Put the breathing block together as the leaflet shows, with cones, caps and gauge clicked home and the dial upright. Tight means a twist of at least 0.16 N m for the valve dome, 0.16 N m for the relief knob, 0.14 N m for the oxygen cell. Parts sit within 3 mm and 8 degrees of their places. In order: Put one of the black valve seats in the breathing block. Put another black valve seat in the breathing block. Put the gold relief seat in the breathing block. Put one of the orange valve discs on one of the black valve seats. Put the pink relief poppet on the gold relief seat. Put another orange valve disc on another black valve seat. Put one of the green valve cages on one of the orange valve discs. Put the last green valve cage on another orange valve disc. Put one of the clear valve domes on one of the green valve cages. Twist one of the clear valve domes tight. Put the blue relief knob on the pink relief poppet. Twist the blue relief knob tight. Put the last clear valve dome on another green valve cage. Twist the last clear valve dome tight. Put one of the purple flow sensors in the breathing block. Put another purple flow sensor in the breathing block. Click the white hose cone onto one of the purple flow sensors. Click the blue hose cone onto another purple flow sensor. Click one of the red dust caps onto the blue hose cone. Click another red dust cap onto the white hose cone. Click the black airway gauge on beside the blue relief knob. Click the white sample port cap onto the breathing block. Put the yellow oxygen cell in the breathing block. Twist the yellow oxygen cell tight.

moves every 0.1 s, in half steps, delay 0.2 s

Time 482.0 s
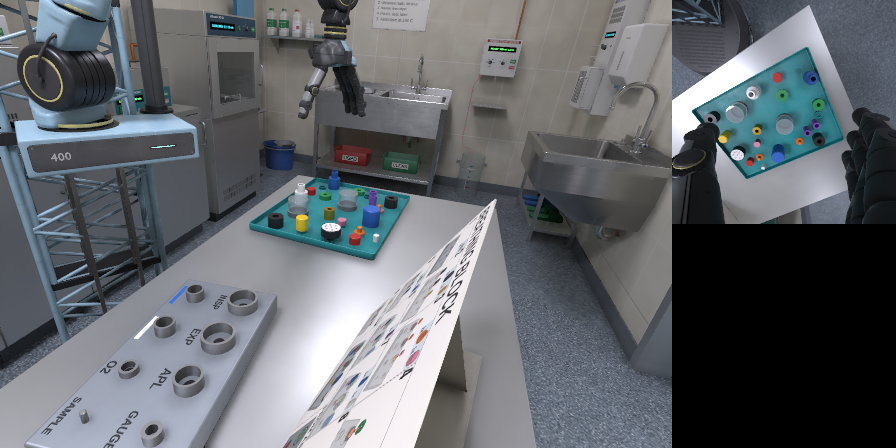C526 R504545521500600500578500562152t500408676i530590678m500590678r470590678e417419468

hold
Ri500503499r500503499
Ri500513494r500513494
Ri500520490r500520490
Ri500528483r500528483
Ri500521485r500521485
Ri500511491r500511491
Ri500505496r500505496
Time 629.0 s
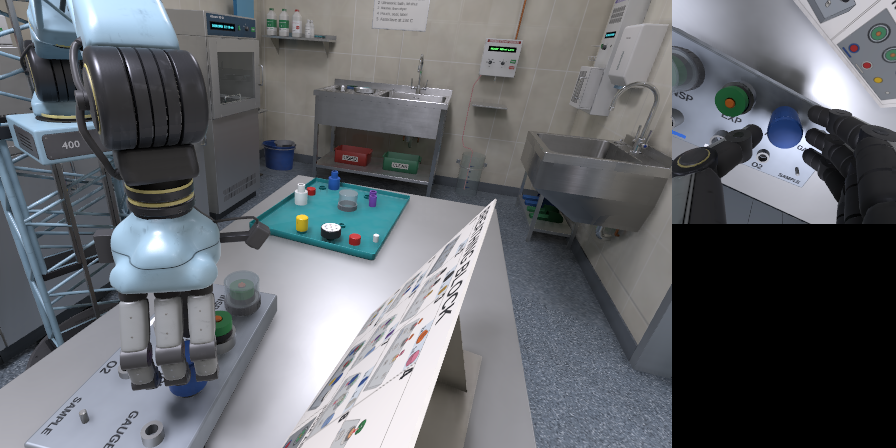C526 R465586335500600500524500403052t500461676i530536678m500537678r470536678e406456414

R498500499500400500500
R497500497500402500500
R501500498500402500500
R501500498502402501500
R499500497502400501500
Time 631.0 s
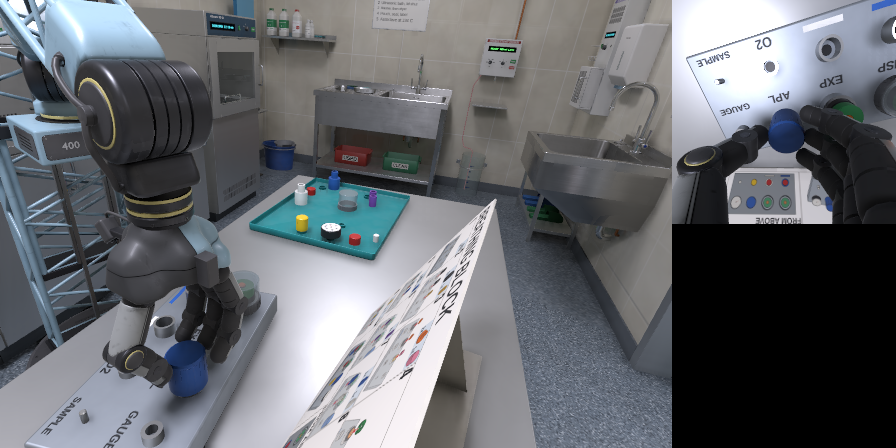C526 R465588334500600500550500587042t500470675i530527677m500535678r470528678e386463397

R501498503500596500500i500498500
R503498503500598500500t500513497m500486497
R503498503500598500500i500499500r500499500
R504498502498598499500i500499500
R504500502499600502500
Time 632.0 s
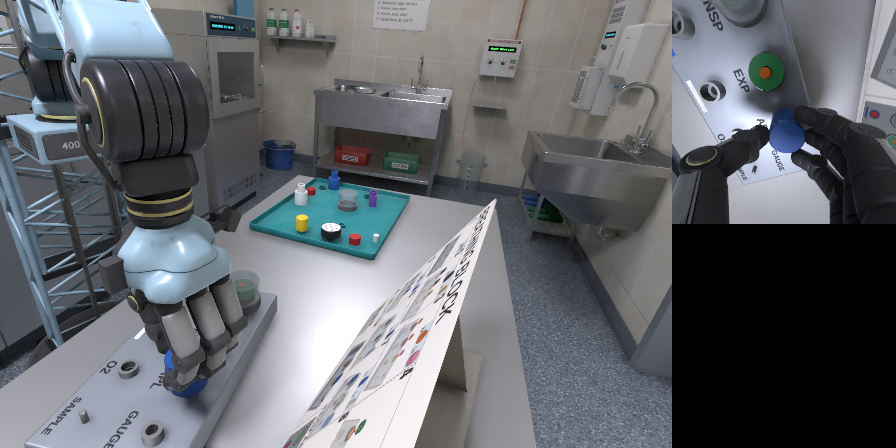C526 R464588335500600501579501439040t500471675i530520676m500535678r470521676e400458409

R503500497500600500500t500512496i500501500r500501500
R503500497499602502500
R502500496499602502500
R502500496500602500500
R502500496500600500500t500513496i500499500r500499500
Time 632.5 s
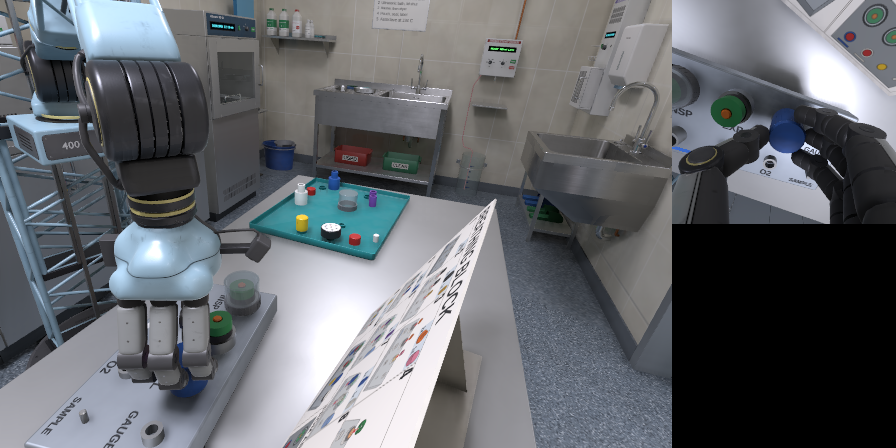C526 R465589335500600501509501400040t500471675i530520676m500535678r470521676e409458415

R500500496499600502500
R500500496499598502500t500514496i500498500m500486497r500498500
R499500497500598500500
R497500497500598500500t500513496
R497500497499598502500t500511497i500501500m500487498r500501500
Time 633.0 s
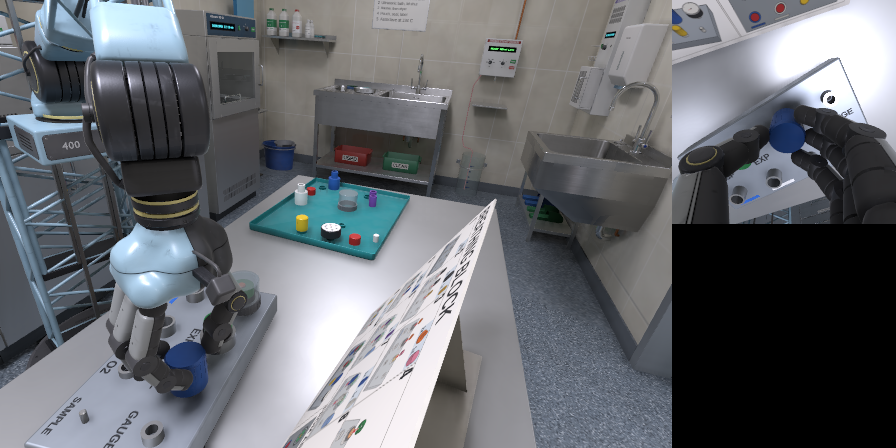C526 R466589335499600501422500438040t500471675i530520676m500535678r470521676e417460422

R497500497499590502500t500505499i500501500m500494499r500501500
R496500498500580500500t500500499m500500499
R496500498500554500500t500499500m500501500
Ri500501500r500501500
Rt500500499i500502500m500501500r500502500
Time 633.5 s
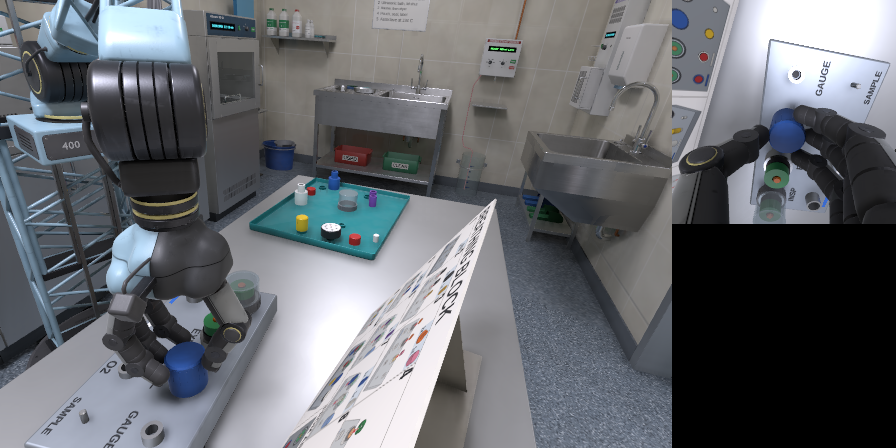C526 R466589334499600501400499508041t500471676i530520676m500535679r470521676e425463427

R497500501500500500500t500499500i500503500m500502500r500503500
Rt500495500i500507501m500505500r500507501
Rt500492500i500513501m500506500r500512501
Rt500492500i500512502m500504500r500511502
Rt500496500i500509501m500501499r500508501
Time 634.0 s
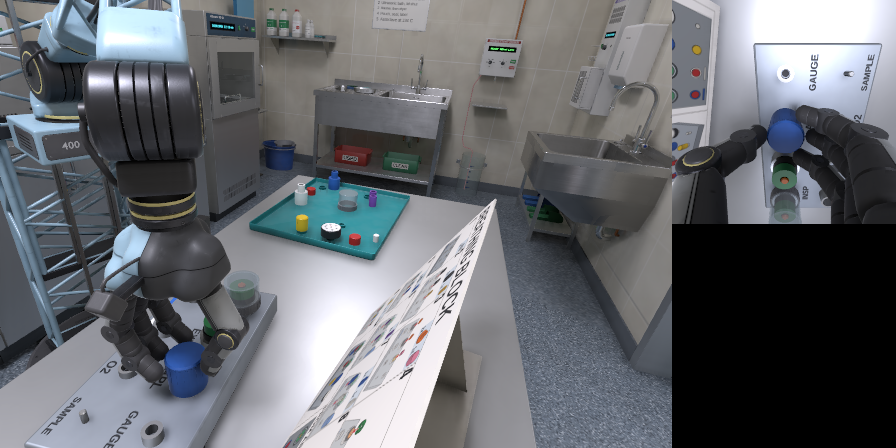C526 R466589334500600501403499525047t500467676i530522676m500537678r470523676e426464427

Rt500499500m500498500
R502496501500494500500r500502500
R500490500500484500500t500501500m500497500
R500488500500464500500m500497500r500501500
R499490502500440500500m500497500
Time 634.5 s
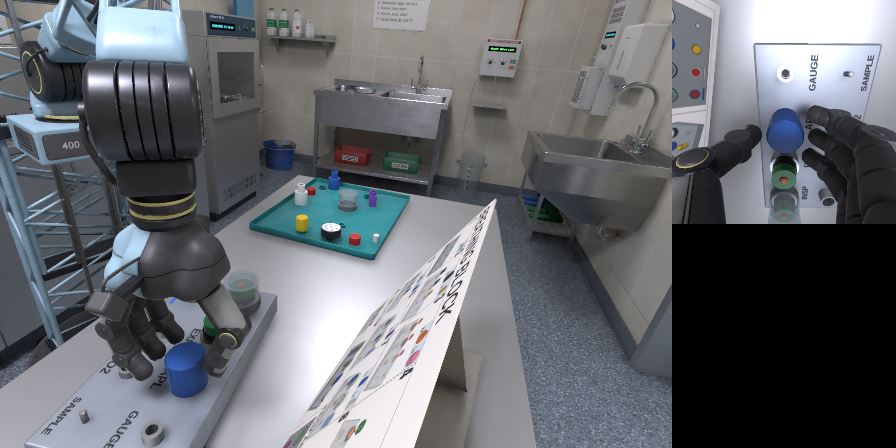C526 R466589334500600501403499523056t500461676i530536678m500540678r470536678e425464427

R499496502500418500500
R499498502500406500500i500501500
R499500502500402500500
R499498502500402500500
R497500501500402500500
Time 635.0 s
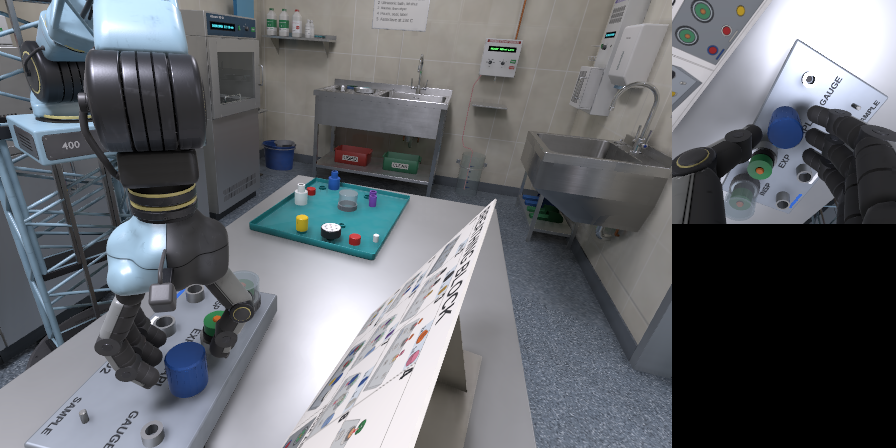C526 R466587335499600501403499475052t500461676i530536678m500537678r470536678e420460424

R498500499501400498500
R500500500501400498500
R498498499500402500500
R497498501500402500500
R497500501500402500500
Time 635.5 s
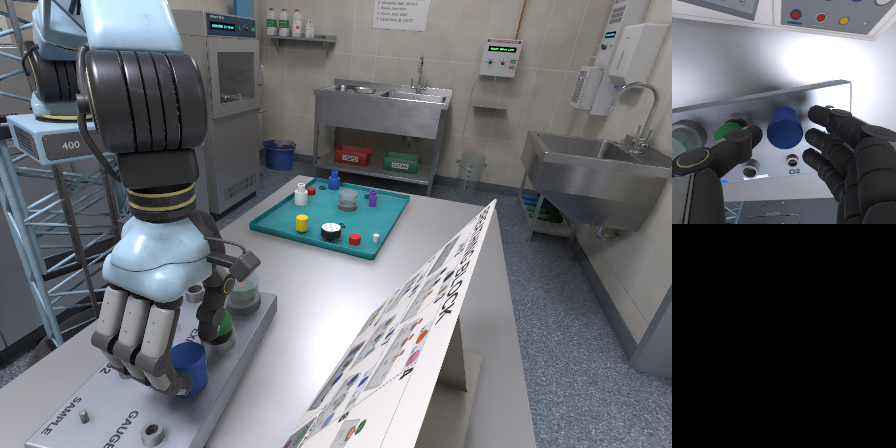C526 R465587335500600500467500406052t500461676i530537678m500537678r470536678e412458418

R498500499500400500500
R498500499500400500500
R498500499502402501500
R498500499502402501500
R499500497500400500500
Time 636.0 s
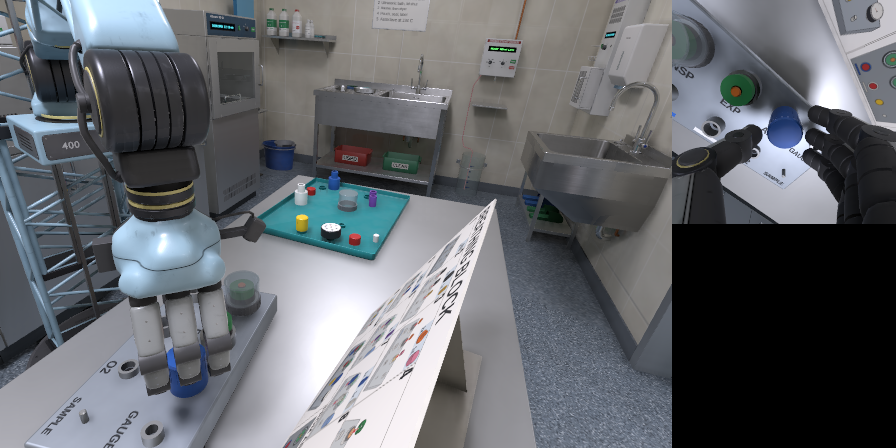C526 R465587335499600500545500411052t500461676i530537678m500537678r470536678e404457413

R499500497501400498500
R498500499500402500500
R499500497500402500500
R500500500500400500500
R501500498500400500500
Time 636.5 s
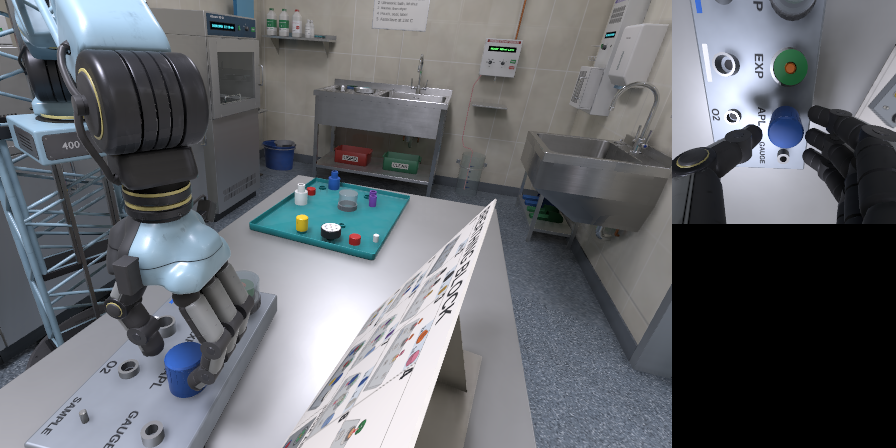C526 R465587334500600500598500480052t500461676i530537678m500537678r470536678e395458406

R501500498500402500500
R501504498500410500500e468518472
R500506500500420500500t500501500i500499500m500498500r500499500
R500510500500442500500t500505500i500496500m500494500r500495500
R502510501500466500500t500508500i500492500m500491500r500492500
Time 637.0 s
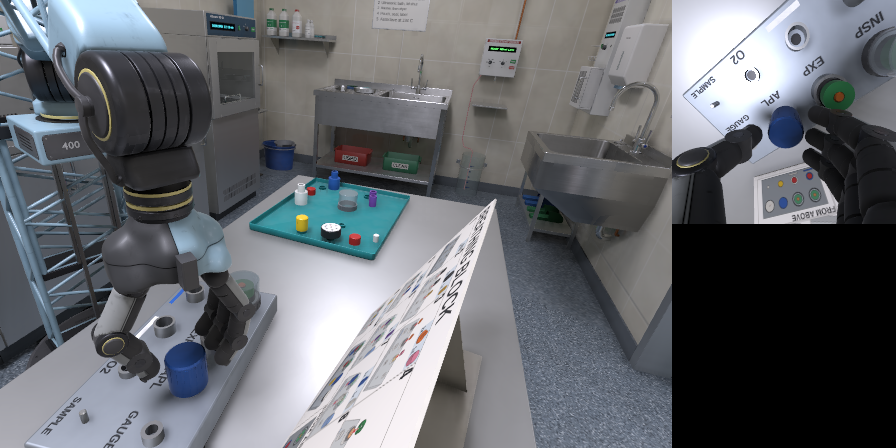C526 R465587334500600500572500569052t500461676i530537678m500537678r470536678e388461399

R502508501500486500500t500510500i500490500m500500499r500490500
Rt500503499i500501500m500499499r500500499
Rt500507497i500500499m500495498r500499499
Rt500514495i500497498m500488497r500496498
R500500500500504500500t500515495i500494498m500487497r500494498
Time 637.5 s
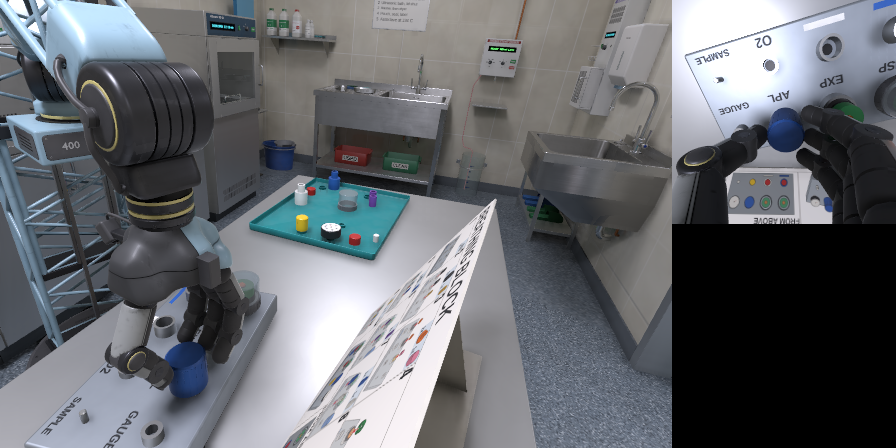C526 R465589334500600500549500587043t500468676i530529678m500535678r470528678e385463397

R499498502500528500500t500517495i500492499m500484498r500492499
R499498502500558500500i500494499m500483497r500494499
R500498504500580500500t500516495i500495499m500482496
R500500504500592500500t500517495i500496500m500480496r500496500
R501500503500596500500
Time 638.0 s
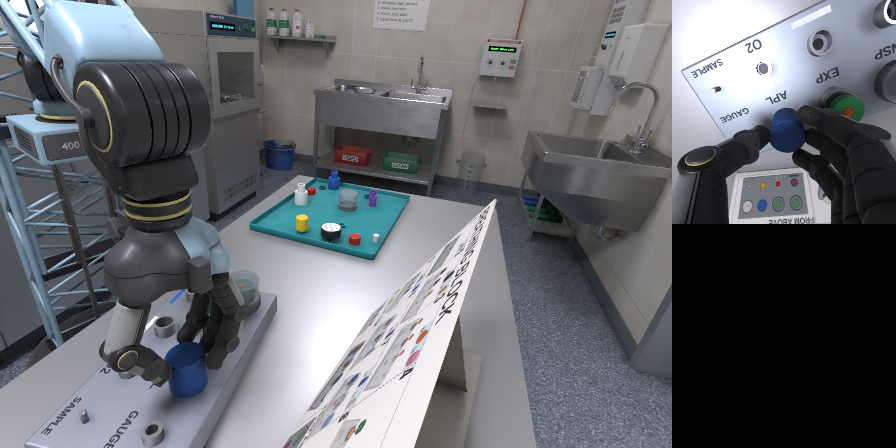C526 R465589334500600500560500580040t500472674i530524676m500534678r470523676e387462398

R503500503500598500500i500498500
R503500503499598502500t500518494m500479495r500498499
R503500503499598502500
R504500502500598500500
R504500502500600500500
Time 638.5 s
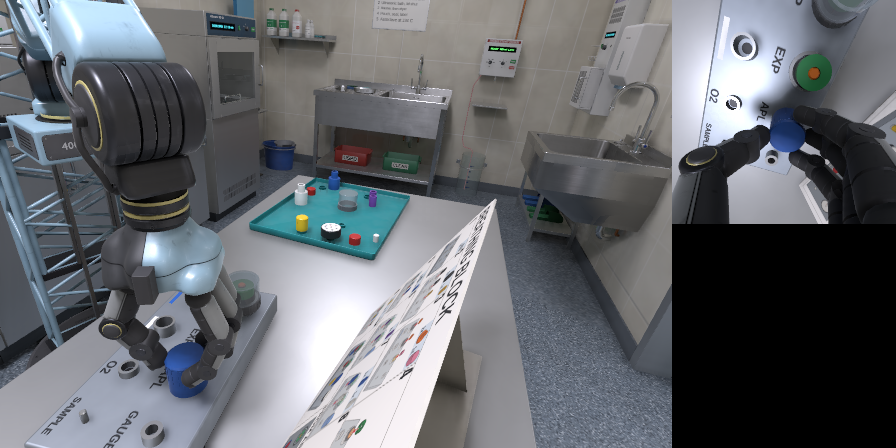C526 R464589334500600501600500501039t500472675i530519675m500534679r470518675e394459404

R504500500499600502500
R504500500499602502500
R504500500500602500500
R505500498500602500500
R505500498500602500500
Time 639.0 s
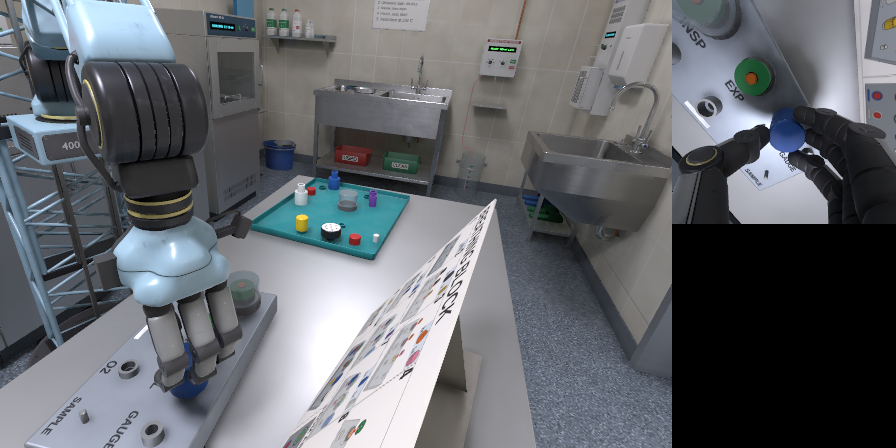C526 R464589335500600500571501429039t500472675i530519675m500534679r470517675e403458411

R503500497500602500500
R503500497500600500500
R504500495500598500500
R502500494500598500500
R500500494500598500500
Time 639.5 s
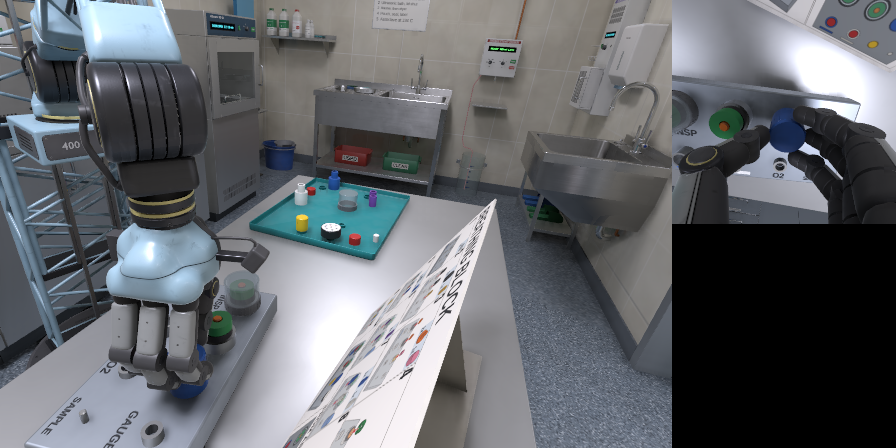C526 R465589335500600500479500402039t500472675i530519675m500534679r470517675e411458418

R500500496500598500500
R500500496502598501500
R500500496502598501500
R498500495500598500500
R497500497500598500500
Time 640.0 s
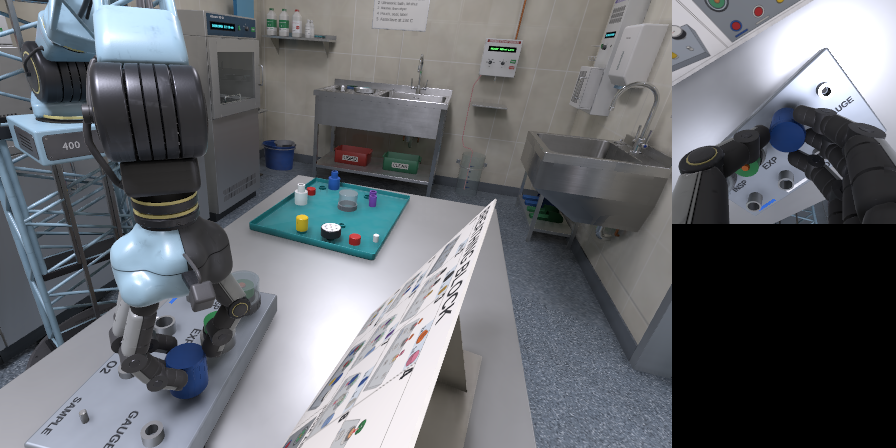C526 R466589335500600500416500446039t500472675i530519675m500534679r470517675e420461424

R497500497500592500500
R497500497500574500500
R496500498500556500500
R496500498500550500500
R496500500500542500500
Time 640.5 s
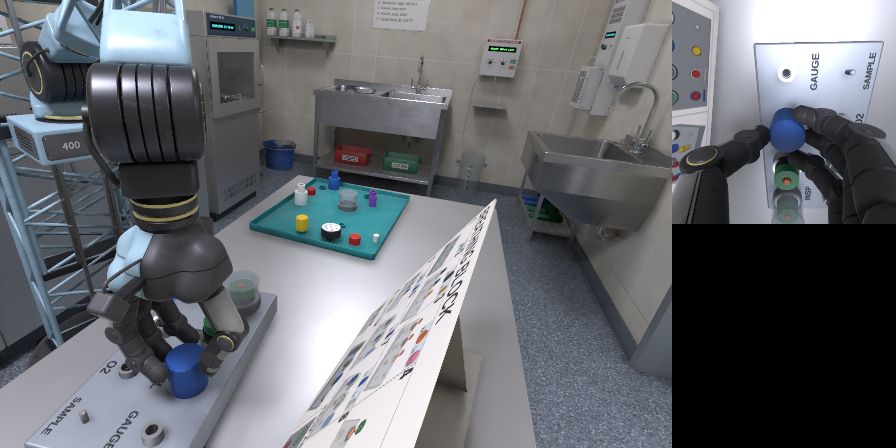C526 R466589334500600501404499527039t500472675i530519675m500534679r470517675e427465429

R496500500500524500500
hold
hold
R500500500500500500500
hold
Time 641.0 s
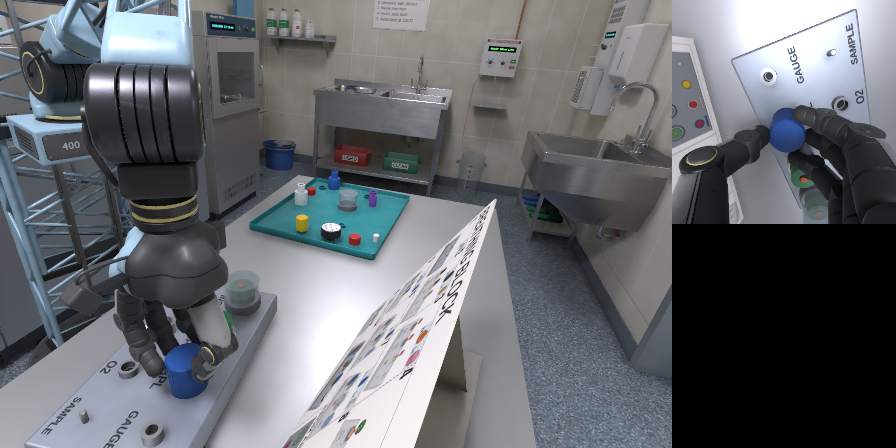C526 R466589334499600501417499556039t500472675i530519675m500534679r470517675e430467430

hold
hold
R500500500500500500500
hold
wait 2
Rt500517495i500499500m500478495
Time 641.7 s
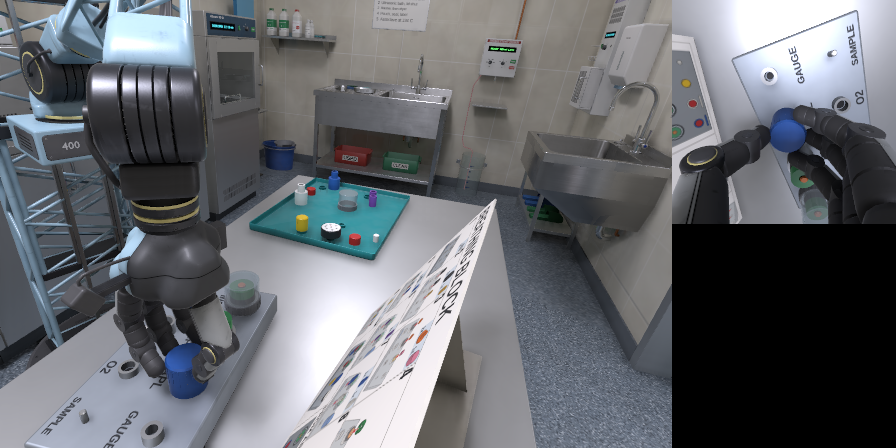C526 R466589334499600501417498555039t500472675i530519675m500535679r470517675e430467430

R497500501t500509497m500487497
R497500501498500499500t500501500i500501500m500499500
R495498502t500499500i500501500m500501500r500501500
Ri500502500
R497492501t500500499m500501500r500502500
R498482499500504500500i500502500m500502500r500502500
R501470507500500500500t500500499i500503500m500503500r500503500
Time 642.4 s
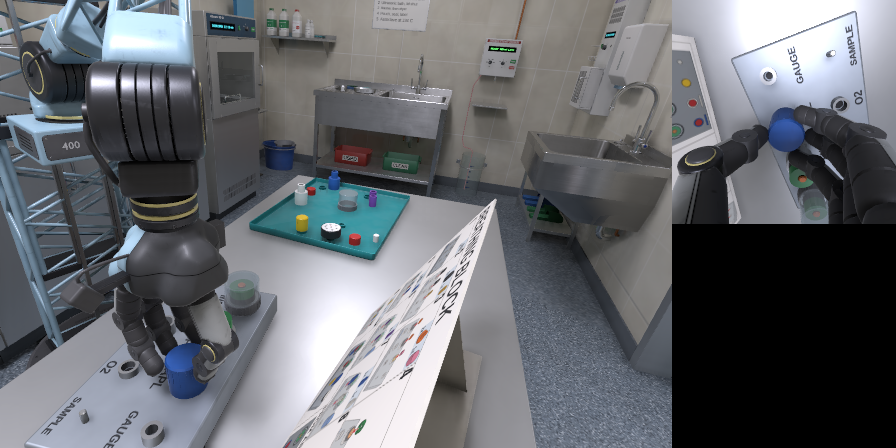C526 R466589334499600500416499555043t500469676i530520675m500536679r470517675e430466430

R506462522500488500500t500495500i500509501m500505500r500510502
R517466548500470500500t500490500i500515502m500507499r500516502
R526480578500448500500t500488501i500517502m500509499r500519503
R535494603500430500500t500490501i500514502r500515502
R538498616500420500500m500503500r500509501
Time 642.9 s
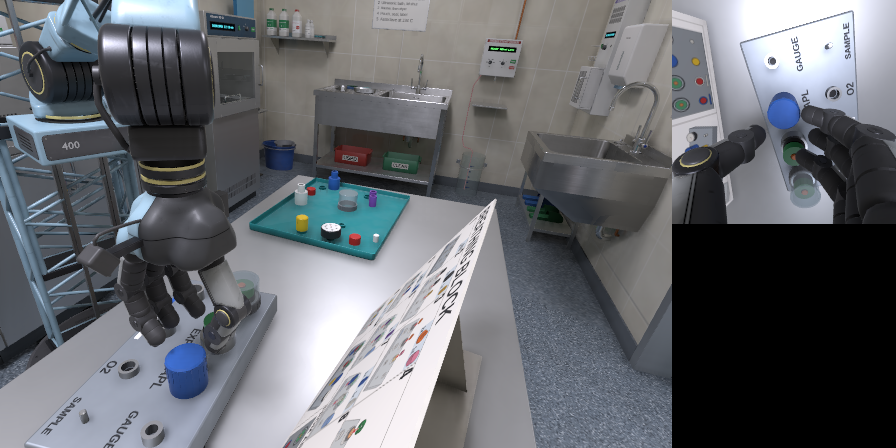C526 R467582339499600500412499548052t500466675i530528676m500541679r470527676e428460435

R541498621500418500500t500496500m500499500
R540500623502416501500r500502500
R540500623502416501500i500501500m500498500
R541500621502416501500m500497500r500501500
R541498621500416500500
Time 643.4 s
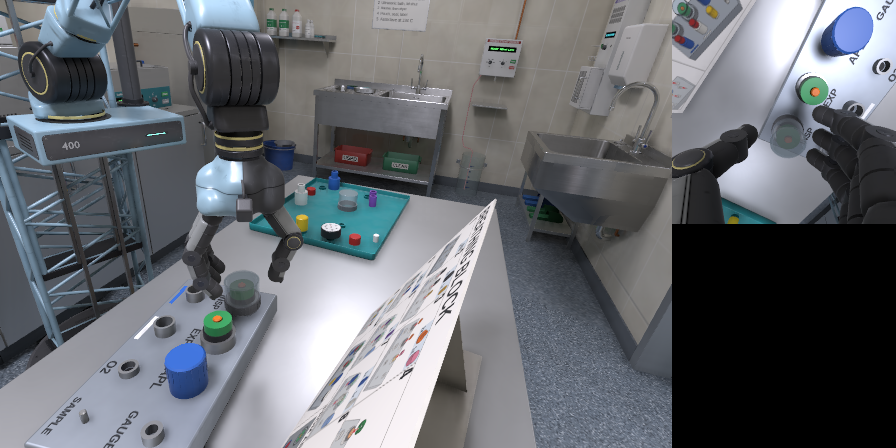C526 R476581368500600500402500480067t500456676i530542678m500546678r470542678e424446449

R541500621500416500500
R541498621502418501500
R540498623502418501500
R540500623502416501500
R540500623500416500500
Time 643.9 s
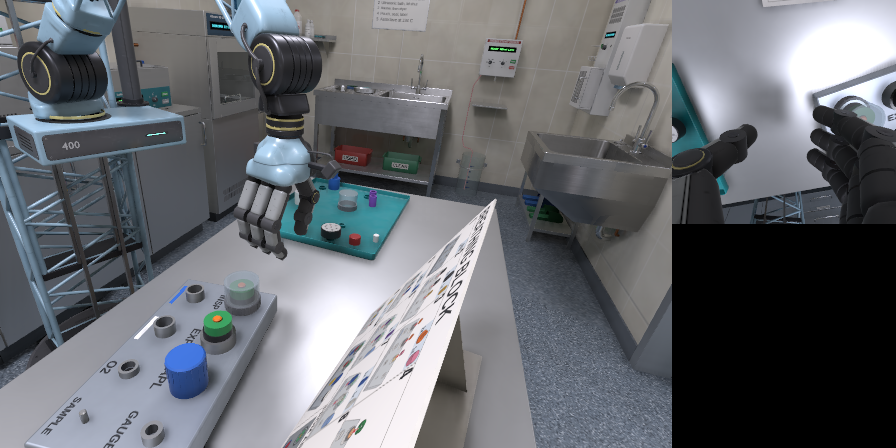C526 R488581403499600500449499414065t500455676i530542678m500543678r470542678e420438460

R539500620500418500500
R541500621502418501500
R541500621502416501500
R541500621502416501500
R538500622502416501500
